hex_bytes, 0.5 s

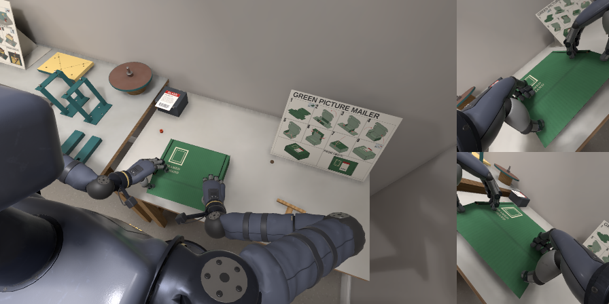R -46 798 309, -12 95 28, -3 -29 96, 57, tips 15 10 125, 21 82 125, 4 82 125, -13 82 122, -28 84 109. L -232 799 366, 26 95 17, -57 30 -77, 60, tips 14 -9 124, 21 -84 126, 4 -84 125, -13 -85 122, -28 -86 109. Base. Camera 885, 4 85 52, 100 -4 0

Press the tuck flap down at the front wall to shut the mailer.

811843881A656F87046EF80180D8098008008008008008008008008008008008008087CE88F5BD6FD8F78B880F7BF8008088297FD7F981F809800800800800800800800800800
